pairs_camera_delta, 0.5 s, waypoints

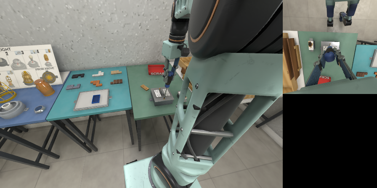R 148 -89 548, 2 72 69, -89 33 -32, 31. Base. Camera 549, 0 -70 -71

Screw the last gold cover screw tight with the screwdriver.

position x=-1 y=+1 z=+1 rotation rx=+0.0 ry=+5.7 rz=+5.1 grip=-30
